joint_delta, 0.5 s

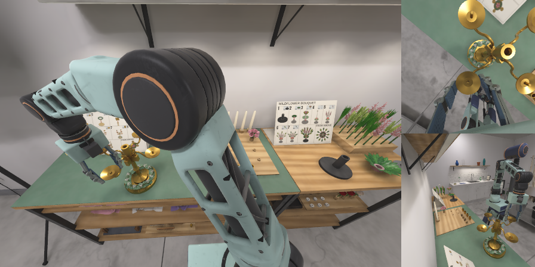R joints -51 27 13 83 -9 70 9, 309 458 252, 5 0 -100, 83 -56 4, 62. Torso joints 391. Base. Camera 5 131 677, 76 -3 -64, -4 -100 0

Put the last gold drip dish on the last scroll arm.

R500505499511498485502490
